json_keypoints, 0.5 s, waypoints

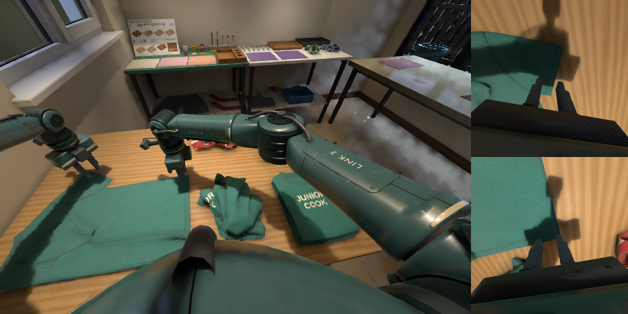R 506 104 842, 0 0 -100, 100 -1 0, 28. L 569 420 847, 0 0 -100, 85 -53 0, 28. Base. Head -10 46. Camera 109 -14 1311, 68 -12 -72, -17 -99 0
{"right": {"points": [506.1, 104.3, 961.9, 482.1, 103.9, 841.9, 529.9, 103.6, 841.9]}, "left": {"points": [568.8, 420.0, 966.9, 589.5, 407.0, 847.0, 548.8, 432.2, 846.8]}, "base": [0.0, 0.0, 0.000], "head": [-0.173, 0.804]}

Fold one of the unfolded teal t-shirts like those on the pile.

{"right": {"points": [508.5, 106.6, 934.4, 484.6, 106.2, 814.5, 532.4, 105.9, 814.4]}, "left": {"points": [568.3, 429.6, 937.0, 589.0, 416.6, 817.1, 548.3, 441.8, 816.9]}}
